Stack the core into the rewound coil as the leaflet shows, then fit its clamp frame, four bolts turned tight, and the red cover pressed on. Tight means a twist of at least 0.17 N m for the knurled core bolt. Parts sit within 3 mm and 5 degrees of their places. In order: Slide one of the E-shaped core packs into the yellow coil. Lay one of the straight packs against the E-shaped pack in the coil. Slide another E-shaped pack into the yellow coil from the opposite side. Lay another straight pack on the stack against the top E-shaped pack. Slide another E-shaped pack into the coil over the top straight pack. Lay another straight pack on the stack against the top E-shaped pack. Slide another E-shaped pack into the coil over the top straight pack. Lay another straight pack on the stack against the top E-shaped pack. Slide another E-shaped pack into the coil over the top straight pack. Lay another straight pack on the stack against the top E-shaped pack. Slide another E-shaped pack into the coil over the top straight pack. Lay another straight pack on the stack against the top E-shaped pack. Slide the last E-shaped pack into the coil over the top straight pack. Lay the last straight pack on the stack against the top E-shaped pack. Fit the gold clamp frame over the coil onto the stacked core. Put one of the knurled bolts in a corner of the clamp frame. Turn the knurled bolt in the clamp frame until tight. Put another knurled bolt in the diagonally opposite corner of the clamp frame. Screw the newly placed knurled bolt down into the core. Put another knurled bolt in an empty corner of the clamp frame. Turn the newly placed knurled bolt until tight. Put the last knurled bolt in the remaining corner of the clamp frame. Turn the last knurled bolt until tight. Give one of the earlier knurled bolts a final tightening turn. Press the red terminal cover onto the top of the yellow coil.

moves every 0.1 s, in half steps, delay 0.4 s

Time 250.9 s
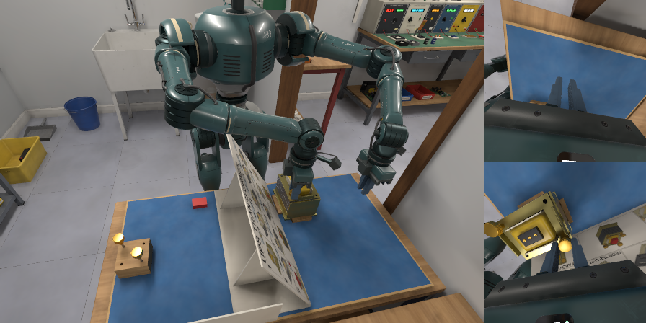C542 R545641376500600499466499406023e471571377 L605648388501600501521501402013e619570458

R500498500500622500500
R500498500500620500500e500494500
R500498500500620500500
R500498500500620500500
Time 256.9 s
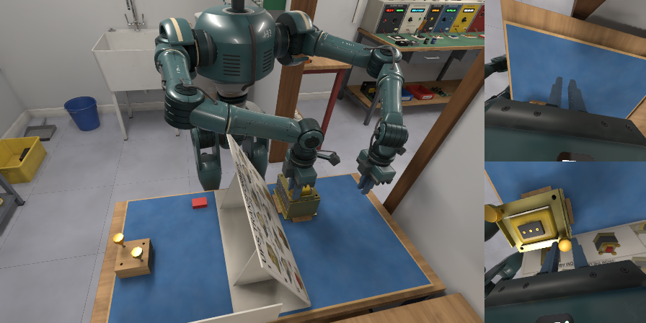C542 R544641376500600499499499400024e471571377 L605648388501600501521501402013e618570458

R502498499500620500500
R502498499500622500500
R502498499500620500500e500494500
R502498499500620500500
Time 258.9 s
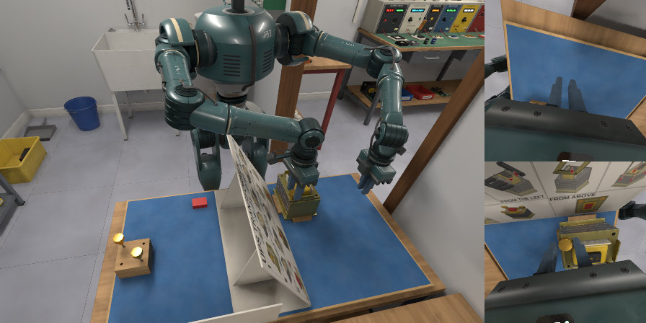C542 R545641376500600499450501587032e471572377 L605648388501600501521501402013e619570458

R500500500500382500500
R500500500500382500500e500492500
R498500501500380500500
R500500500500380500500
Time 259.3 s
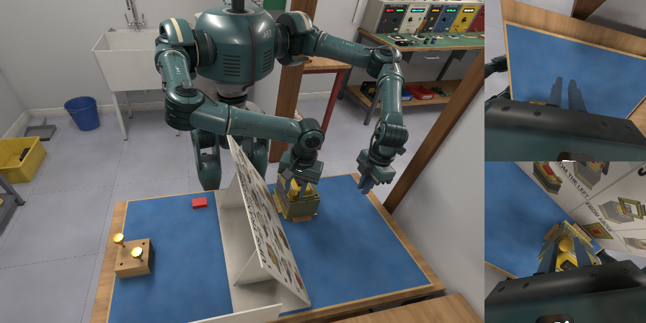C542 R545641376500600499401500516032e471572377 L605648388501600501521501402013e619570458

R500500500500380500500
R500500500500380500500
R500500500500380500500
R500500500500380500500
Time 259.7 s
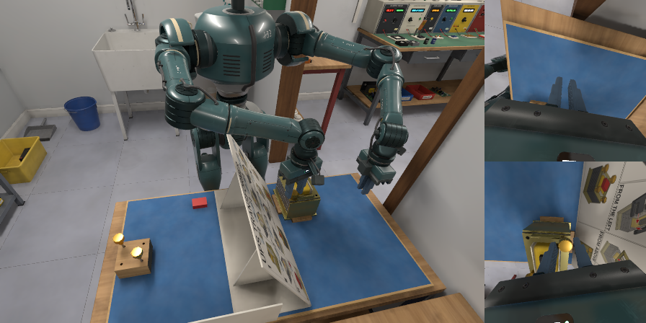C542 R545641376499600500433499426032e471571377 L605648388501600501521501402013e619570458

R500500500500380500500
R500500500500380500500
R500500500500380500500
R500500500500380500500
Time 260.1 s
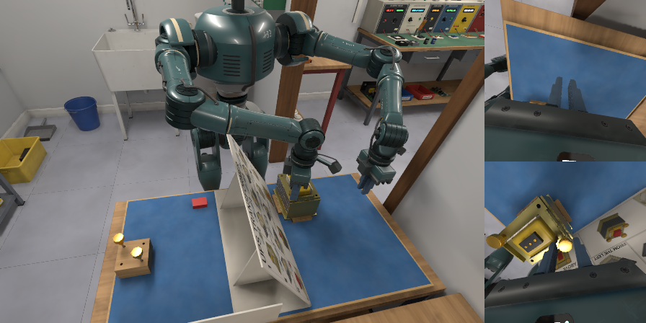C542 R545641376499600499504499400032e471571377 L605648388501600501521501402013e619570458

R500500500500382500500
R499500498500382500500
R500500500500380500500
R500500500501380502500
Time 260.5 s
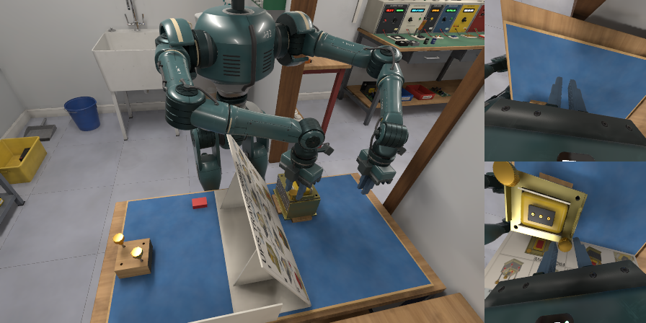C542 R545641377499600499581500441032e471571377 L605648388501600501521501402013e619570458

R500500500501380502500
R500500500500380500500
R500500500500380500500e497492499
R500500500500388500480
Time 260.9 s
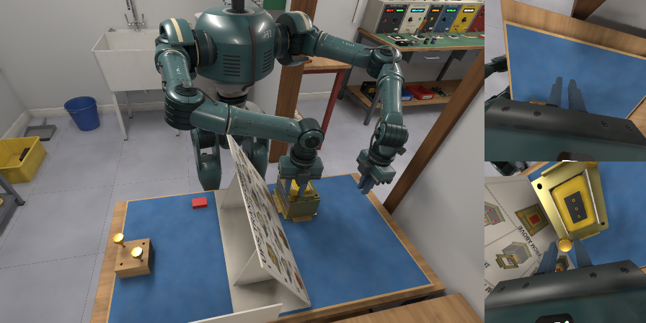C542 R545641376500600499597500525032e471571377 L605648388501600501521501402013e619570458

R502498499500430500500
R500500500500486500500
R500500500500548500500
R500500500500596500500
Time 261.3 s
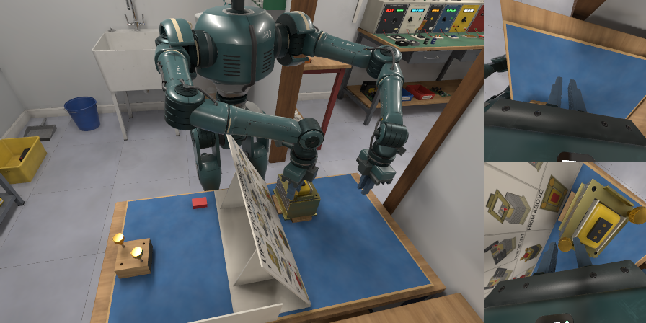C542 R545642376500600499542501591032e471571377 L605648388501600501521501402013e619571458

R500500500500618500500
R500500500500620500500
R500500500500618500500
R500500500500620500500
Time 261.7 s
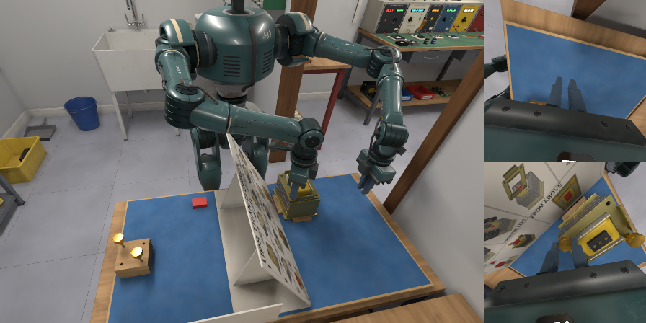C542 R545641376500600499556501583024e471571377 L605648388501600501521501402013e619571458

R500500500500620500500
R500500500500622500500
R501500502500622500500
R501500502500618500500e503494501
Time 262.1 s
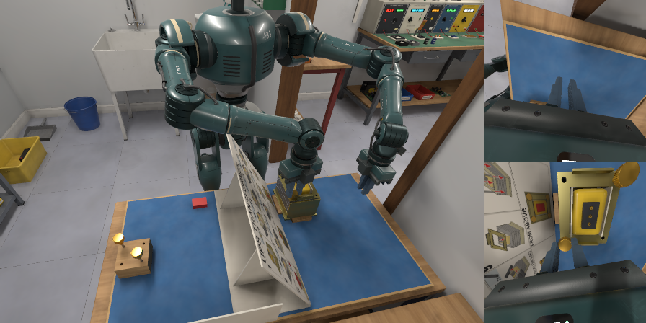C542 R545641376500600499598501520024e471571377 L605648388501600501521501402013e619571458

R503500501500620500500
R503500501500620500500
R502500499500620500500
R502500499500620500500
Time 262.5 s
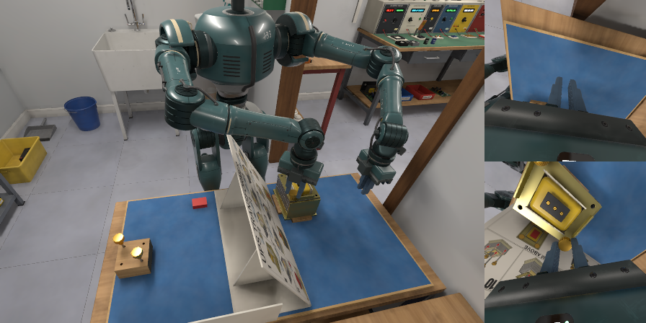C542 R544641376499600499577500436024e471571377 L605648388501600501521501402013e619570458

R502500499500620500500
R502500499500620500500
R502500499498620501500
R502500499498620501500
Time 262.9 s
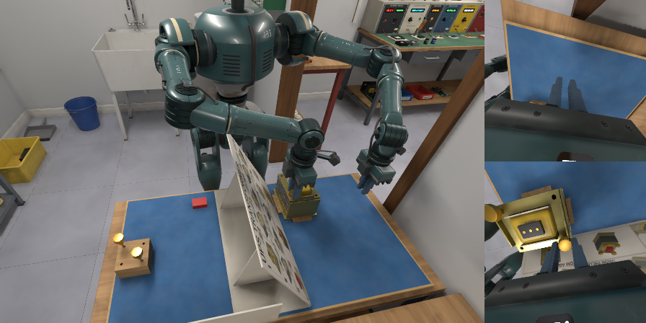C542 R544641376499600500500500400024e471571377 L605648388501600501521501402013e619570458

R502500499498622501500
R502500499498620501500
R501500497498620501500e500494500
R501500497498622501500
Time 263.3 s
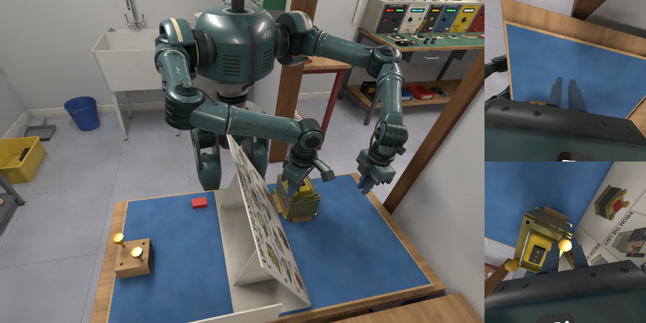C542 R544641377499600500422499437024e471572377 L605648388501600501521501402013e619570458

R501500497498622501500
R501500497500620500500
R501498497500620500500
R499498498500612500500
